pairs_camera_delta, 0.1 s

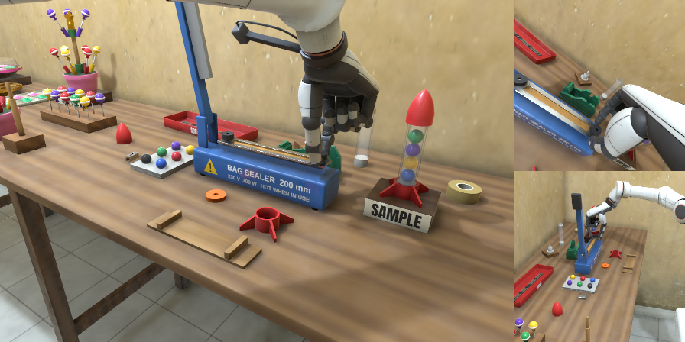R 118 -37 648, 0 91 42, 54 -36 76, 16, tips 20 39 177, 24 89 178, 10 63 99, -14 58 89, -31 58 80. Base. Camera 344, 0 -91 -42

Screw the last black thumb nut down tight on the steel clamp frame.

position x=+0 y=+0 z=+0 rotation rx=+0.0 ry=+0.1 rz=-0.1 grip=-7 thumb thumb_x=-17 thumb_y=+7 thumb_z=+0 index index_x=+15 index_y=-6 index_z=+0 middle middle_x=+0 middle_y=+0 middle_z=+0 ring ring_x=+0 ring_y=+0 ring_z=+0 little little_x=+1 little_y=+0 little_z=+0 | base forward=+0 left=+0 turn_left=+0.0
